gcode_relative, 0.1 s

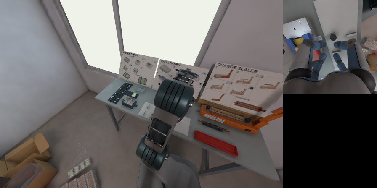R 483 2 952, 1 0 -100, -21 98 0, 40, tips 0 -29 158, 30 0 157, 0 30 157, -29 0 157. Base. Camera 20 175 1520, 69 11 -71, 15 -99 0

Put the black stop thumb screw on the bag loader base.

G91 G1 X-6.7 Y-3.3 Z-2.3 A0.0 B0.2 C3.0 S39.8
